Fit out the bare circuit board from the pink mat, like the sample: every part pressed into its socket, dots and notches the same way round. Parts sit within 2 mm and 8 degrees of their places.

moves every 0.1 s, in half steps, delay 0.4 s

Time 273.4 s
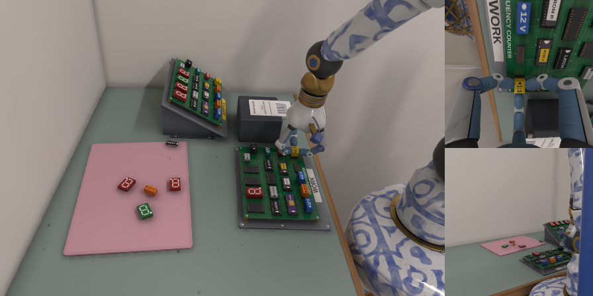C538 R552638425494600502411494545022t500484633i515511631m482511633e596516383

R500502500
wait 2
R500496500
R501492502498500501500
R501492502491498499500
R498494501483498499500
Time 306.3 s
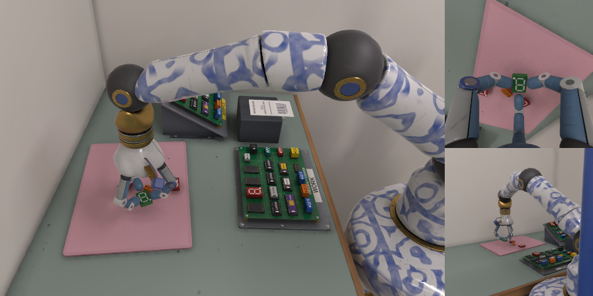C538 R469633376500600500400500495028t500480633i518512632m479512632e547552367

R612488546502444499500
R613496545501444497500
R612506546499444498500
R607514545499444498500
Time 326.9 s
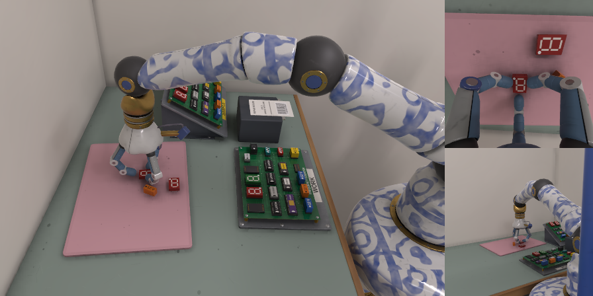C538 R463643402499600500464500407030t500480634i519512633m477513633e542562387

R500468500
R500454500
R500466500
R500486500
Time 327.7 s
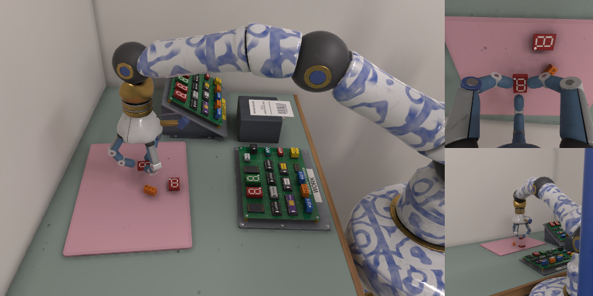C538 R463636402499600500464500407030t500481634i519513633m477513633e543560387

R552454506500504500500
R581460510497506499500
R602468511497506499500
R614476514498506501500
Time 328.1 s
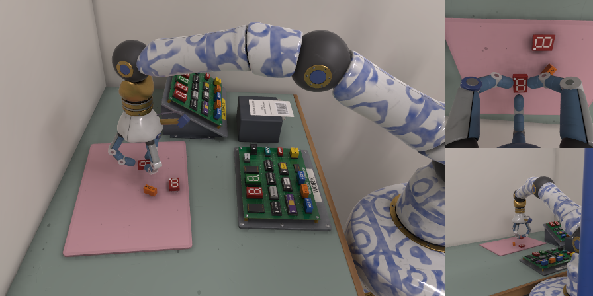C538 R464635402499600500464500407029t500481634i519513633m477513633e544558386

R618488514499506498500
R620496514499506498500
R618506514497506499500
R618514512497506499500
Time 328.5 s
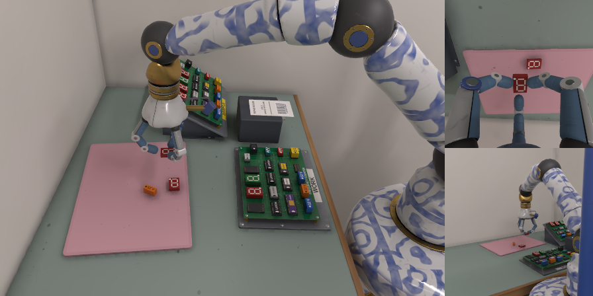C538 R479626404499600499460499408029t500481634i519513633m477513633e556540384

R603524513497506499500
R585532510499504498500
R557534507499504498500
R531532505
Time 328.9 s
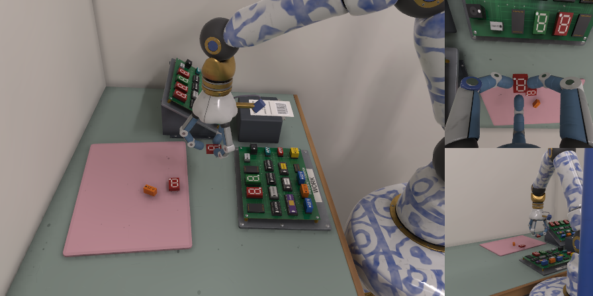C538 R504625407498600498456497410029t500481634i519513633m477513633e575525384

R511520503499502498500
hold
hold
hold
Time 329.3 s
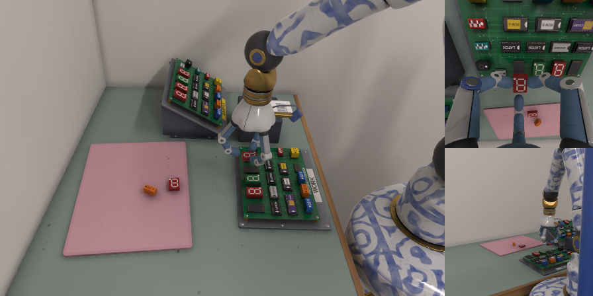C538 R522631409497600497453496412029t500481634i519513633m477513633e585520384

R500508500
R500516500501500502500
R498518501
R500516500
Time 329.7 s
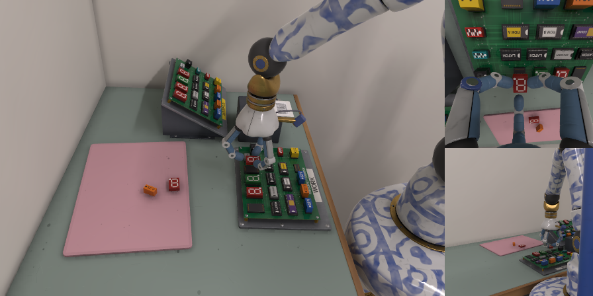C538 R524634410498600497452496412029t500481634i519513633m477513633e584520385

R500512500
R500508500
R500506500
R500506500
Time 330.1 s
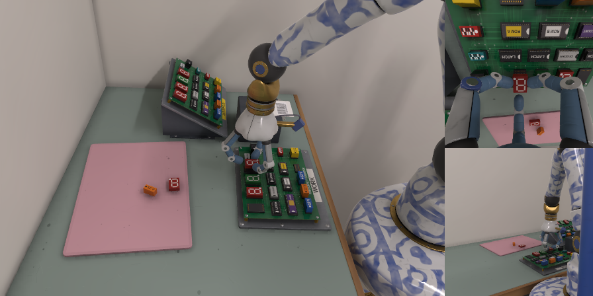C538 R524637410497600497452496412029t500481634i519513633m477513633e583521385

hold
hold
hold
Rt500502499i499498499
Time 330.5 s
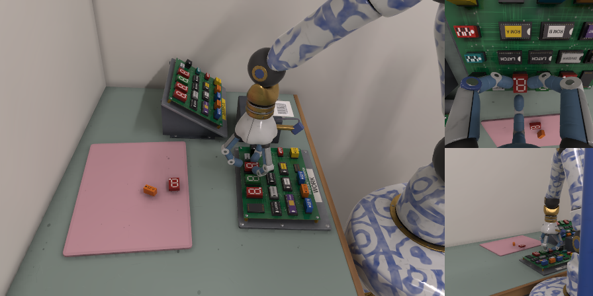C538 R524639410497600497452496412029t500481634i519513633m477513633e582522385

Rt500501500i499500500
R499500498t500499500i501501500m499501500
Rt500498500i502501500m498501500
R499496498t500497500i503501500m497502500
R499492498t500497500i503501500m498501500
R500488500t500496500m500499500
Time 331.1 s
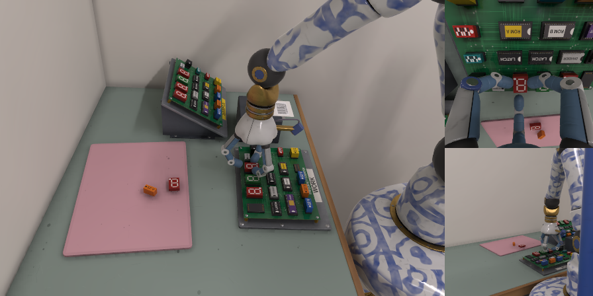C538 R524639410497600497452496412030t500481634i519513633m477513633e581522386

R500488500i501499500m502499500
Rt500497499m503498500
Rm502499500
hold
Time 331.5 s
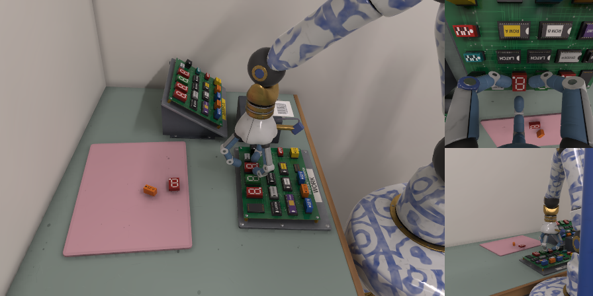C538 R524638409497600497452496412036t500478634i522514633m475515633e582521385

hold
R502500499503500497500t500506500i495497500m505497500
R504500499507500496500t500511500i490494500m510494500
R503500497505500496500t500511500i490494500m510494500
Rt500500499i498498498m502499498
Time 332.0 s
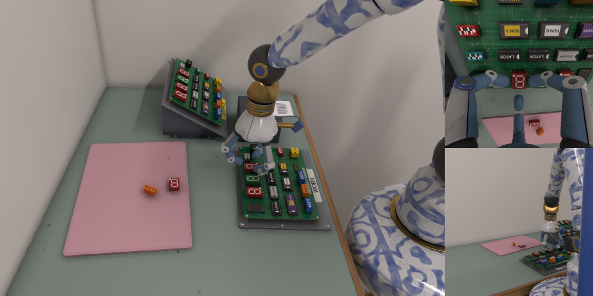C538 R524637409497600497452496412036t500474633i522513633m477513633e583521385

Rt500502498i495497496m505497496
Rt500502500i498499500m503499500
Ri498499501
Rt500499501i500500501m499500501
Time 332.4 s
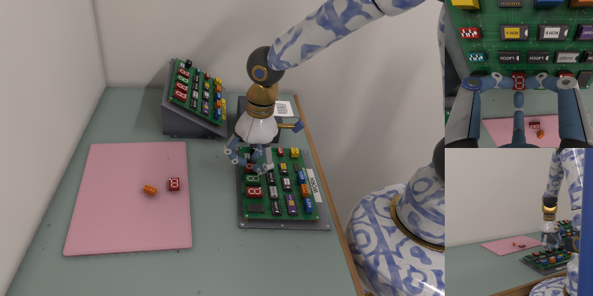C538 R524637409499600500452500412018t500484633i515509633m485508633e582521384

Rt500503498i495497497m504498497
R500500500t500501500i499499500m501499500
R500504500t500503499i497498498m504498498
R500510500t500505498i495497497m506496497
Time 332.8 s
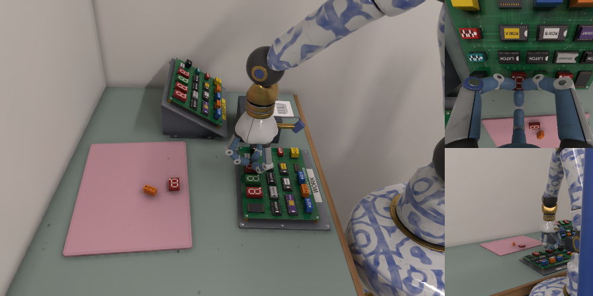C538 R524637409500600500452500412011t500486632i512507632m489507632e582521384

R500516500t500500501i502501502m498501502
R500520500m496502503
R500522500
R500530500t500496503i504503503m495503503
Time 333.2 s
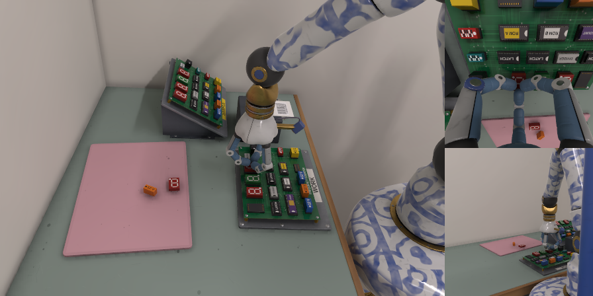C538 R524637409500600500452500412006t500488631i509505631m491505631e582521384

R500528500t500495505i505503505m494504505
Ri506504506
Rt500496504i503501504m497502504
Rt500499502i499499501m501499501
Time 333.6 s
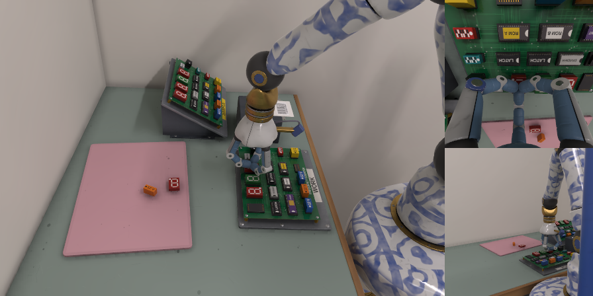C538 R524639409499600501452500412002t500490629i508504629m493504629e581522384

R500524500t500500501i497498500m503499500
R500508500t500499503i499500502m501500502
R500490500t500497504i503502504m497502504
R500478500t500495504i505503504m494504504
R500470500i505503503
R500466500
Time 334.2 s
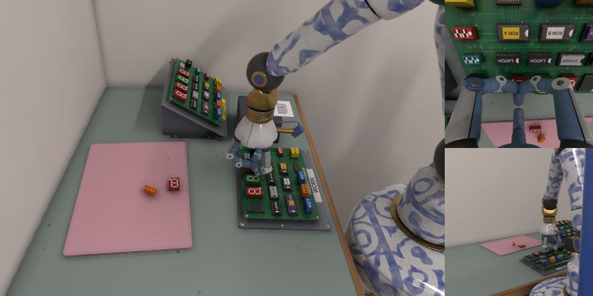C538 R524640409499600501452500412002t500490628i508504628m493504628e580522384

R500466500t500499501m498501501
R502478499
hold
hold
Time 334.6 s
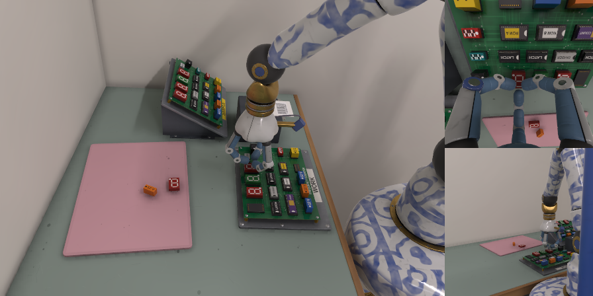C538 R524635409500600500452500412013t500485632i512507632m488507632e583521384

hold
R494490500500516500500t500497500i503502500m498502500
R486482496500536500500
R474480490500556500500m498501500e488504483
R464484486500572500500
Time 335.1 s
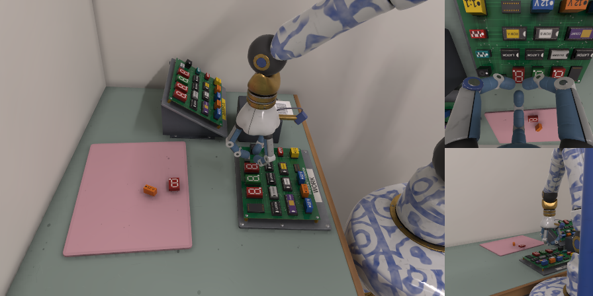C538 R524631409500600500452500412015t500485633i513507632m487508632e586520383

R452486482500584500500
R448488481500590500500
R447492479500592500500
R447496479500592500500
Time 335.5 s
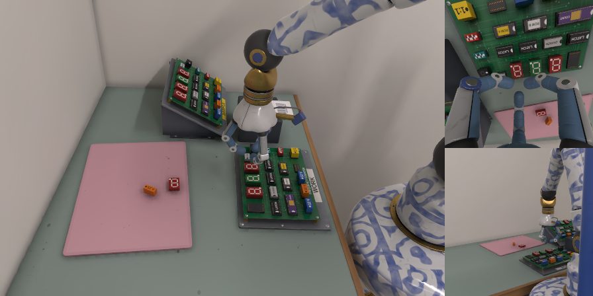C538 R521628408500600500432500426020t500482633i516509632m485509633e585520382

R447498479500592500500
R445500480500592500500
R445500480501592502500
R448502481501592502500
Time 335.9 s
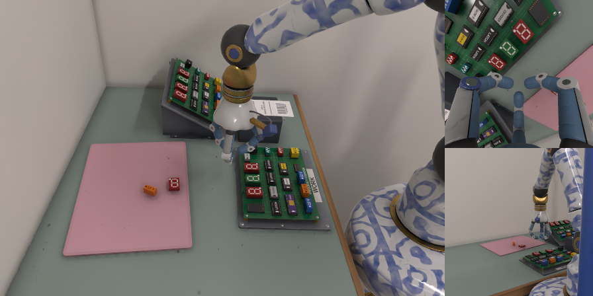C538 R511626404500600501402501482021t500482633i516509632m484509633e578523377

R448504481501592502500e458536467
R445506480500592500500
R445508478500592500500
R447510479501592502500
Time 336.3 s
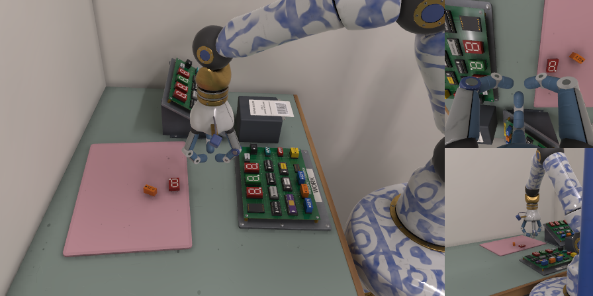C538 R499625399501600500412501548021t500482633i516509632m484509633e568529373

R448512481501592502500
R448514481501592502500
R450520482501592502500
R453524484501592502500
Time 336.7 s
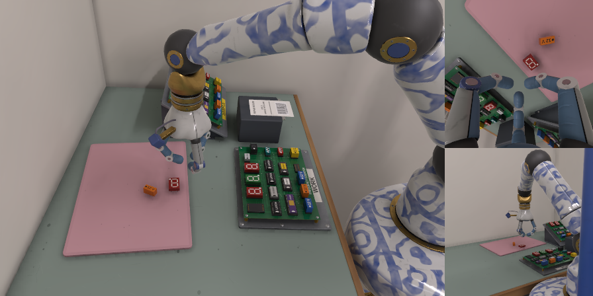C538 R487626395501600500462501593021t500482633i516509632m484509633e559538366

R462528485500584500500
R471530488500572500500
R484526495501554502500
R493520498501538502500
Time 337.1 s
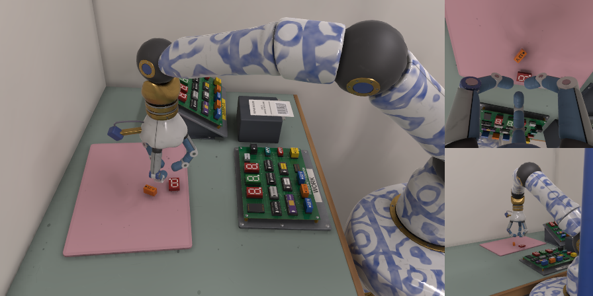C538 R476630390500600500529500596021t500482633i516509632m484509633e551548363

R498512501500520500500
R498504501500506500500
hold
hold
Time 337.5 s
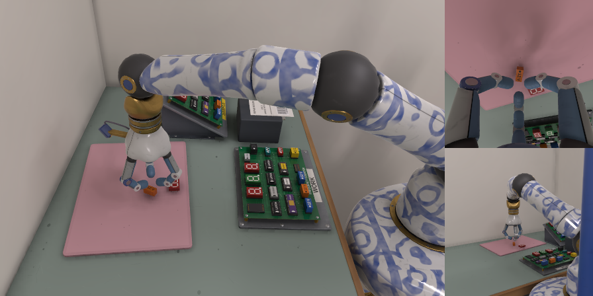C538 R470636388500600500573500568021t500482633i516509632m484509633e545557361

R504510501
R506522500
R506522500
R502514499
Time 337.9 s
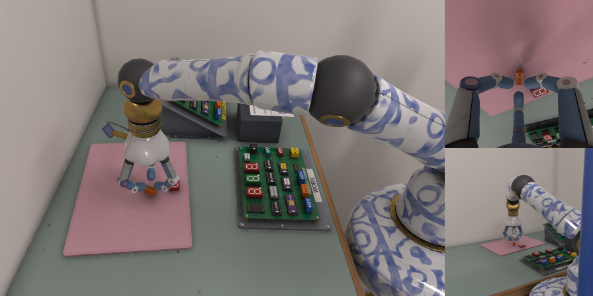C538 R469637388500600500579500561021t500482633i516509632m484509633e545558361

R500508500
hold
hold
hold
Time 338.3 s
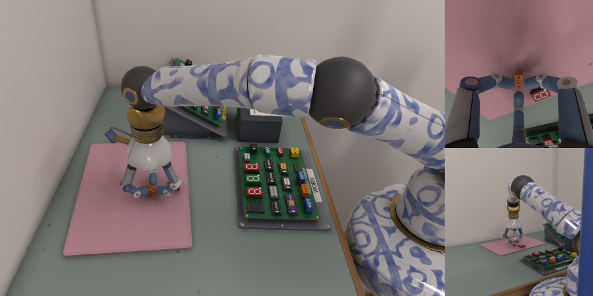C538 R470641388500600500579500561021t500482633i516509632m484509633e545558360

Rt500502502i499499501
Ri497498498
Rt500503500
Rt500504498i497498498
Rt500504498i497498498
Rt500504498
Rt500504498
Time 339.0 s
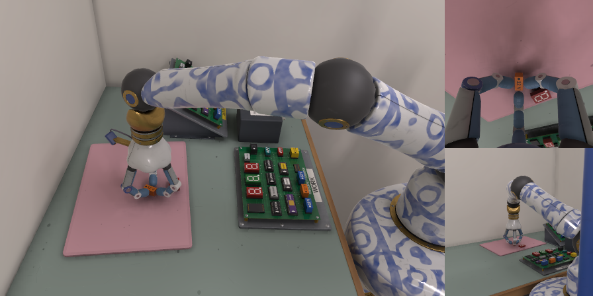C538 R470642388500600500579500561019t500483634i515509633m484509633e544559360

Rt500504498
hold
hold
R500494500
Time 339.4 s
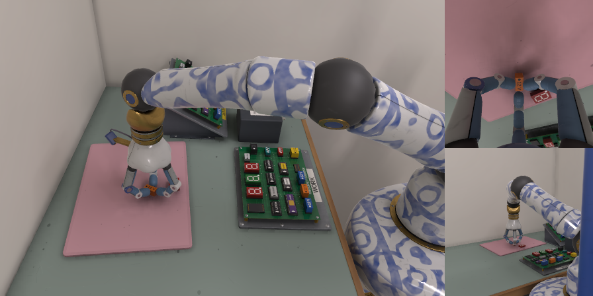C538 R470642388500600500579500561017t500485634i513509631m484509633e544559360

R500486500
R502468499501500502500
R502456499
R500466500
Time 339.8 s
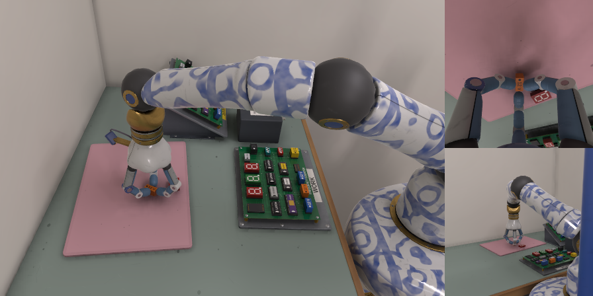C538 R470642388500600500579500561016t500486634i513509631m484509633e544559360

hold
R500498500
hold
R503496501500498500500
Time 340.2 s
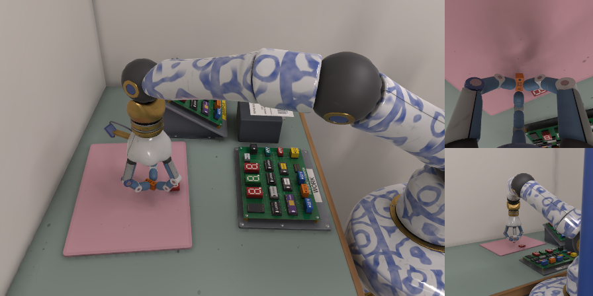C538 R470636387499600500579501561016t500486634i513509631m484509633e546556360

R512484505499486498500
R528470508499472498500e522470495
R554466516502456499500e538448488
R579470523502444499500
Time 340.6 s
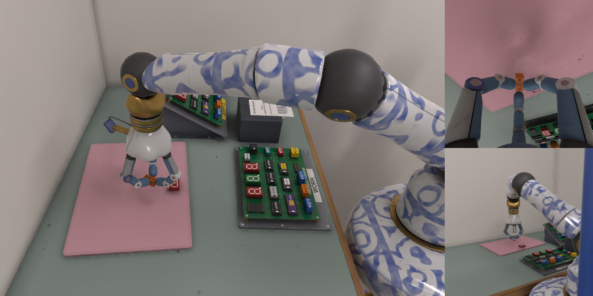C538 R470634388499600500579501561016t500486634i513509631m484509633e546555360

R597474527502434499500
R605480531502428499500
R611488531504426499500
R612492533504426499500
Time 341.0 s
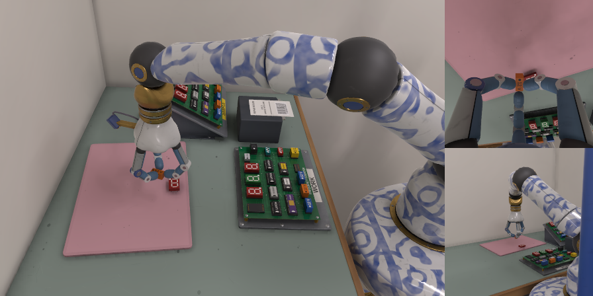C538 R476629390500600501566500575016t500486634i513509631m484509633e551549359

R612496533504426499500
R610498534504428499500
R612502533502426499500
R609506532502426499500
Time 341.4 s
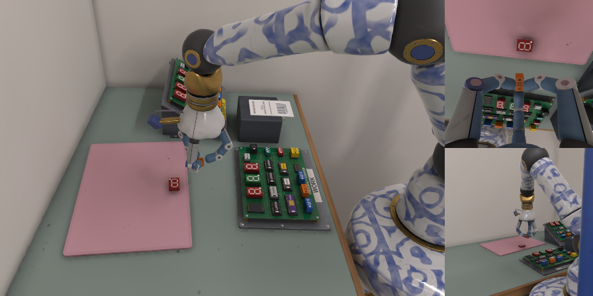C538 R498625396498600502521498598016t500486634i513509631m484509633e567532361

R610510534502426499500
R607514533502428499500
R596518530503436501500
R582524526503444501500
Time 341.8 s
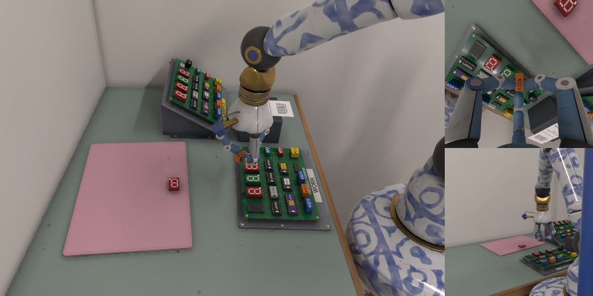C538 R521624403496600503468496595016t500486634i513509631m484509633e586519370

R556528518502456499500
R531526511502470499500
R514516506500484500500
hold
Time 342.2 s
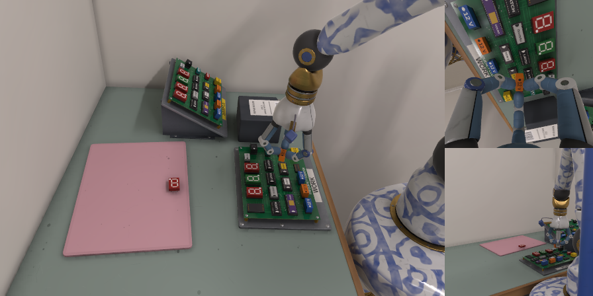C538 R544627410493600502425494566016t500486634i513509631m484509633e604514379

hold
hold
R499502504502502499500
R501504508504502499500
